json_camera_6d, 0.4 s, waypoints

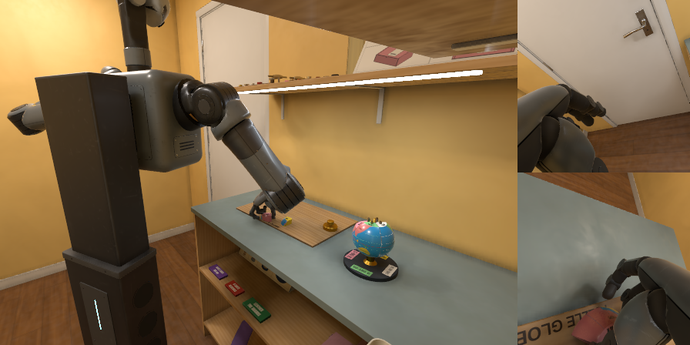R 33 195 1130, 25 87 43, -96 16 24, 29, tips 17 16 124, 27 81 109, 6 44 74, -14 68 121. L -567 -251 1230, 2 97 24, -41 23 -88, 96, tips 17 13 122, 29 -106 123, 6 -107 125, -18 -107 121. Base. Camera 495, -1 -97 -25
{"right": {"position": [0.033, 0.195, 1.130], "rotation": [-0.141, 0.468, -0.872, -0.957, 0.159, 0.241], "gripper": 0.029, "thumb": [0.017, 0.016, 0.124], "index": [0.027, 0.081, 0.109], "middle": [0.006, 0.044, 0.074], "ring": [-0.014, 0.068, 0.121]}, "left": {"position": [-0.567, -0.251, 1.230], "rotation": [0.911, 0.081, -0.405, -0.412, 0.230, -0.881], "gripper": 0.096, "thumb": [0.017, 0.013, 0.122], "index": [0.029, -0.106, 0.123], "middle": [0.006, -0.107, 0.125], "ring": [-0.018, -0.107, 0.121]}, "base": [0.000, 0.000, 0.000]}

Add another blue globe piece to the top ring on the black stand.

{"right": {"position": [0.020, 0.197, 1.122], "rotation": [-0.141, 0.467, -0.873, -0.958, 0.159, 0.240], "gripper": 0.029, "thumb": [0.017, 0.017, 0.124], "index": [0.027, 0.081, 0.109], "middle": [0.006, 0.044, 0.074], "ring": [-0.015, 0.068, 0.121]}, "left": {"position": [-0.567, -0.251, 1.230], "rotation": [0.911, 0.081, -0.405, -0.412, 0.230, -0.881], "gripper": 0.096, "thumb": [0.017, 0.013, 0.122], "index": [0.029, -0.106, 0.123], "middle": [0.006, -0.107, 0.125], "ring": [-0.018, -0.107, 0.121]}, "base": [0.000, 0.000, 0.000]}
